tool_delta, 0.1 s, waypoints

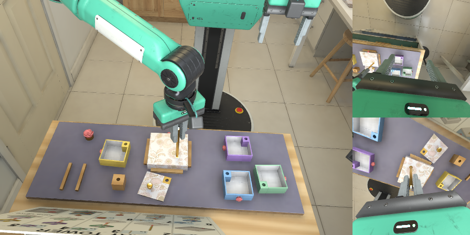R 19 546 442, 0 100 -1, -87 0 -49, 11. L 273 377 628, 0 100 0, 100 0 -8, 82. Base. Camera 1432, 2 74 68, 100 -3 0

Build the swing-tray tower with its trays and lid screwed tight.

R500499500500500494494 L500499500500500500500 B501499500
